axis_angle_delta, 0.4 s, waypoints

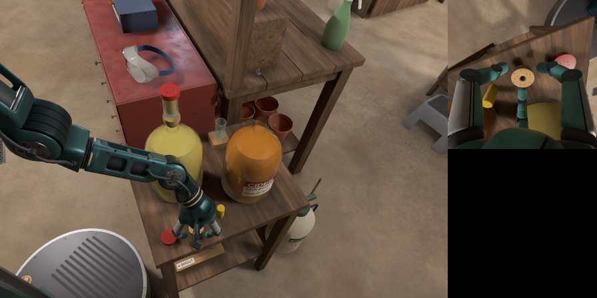R 301 -347 751, 0 0 -100, -10 99 0, 58, tips 0 -37 153, 32 19 153, -32 19 153. Base. Camera 20 -540 1559, 55 27 -79, 53 -84 8

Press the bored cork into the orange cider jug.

position: 0.0 0.0 0.0; gripper: 2.2; thumb: 0.0 1.5 -0.1; index: -1.3 -0.7 -0.1; middle: 1.3 -0.7 -0.1
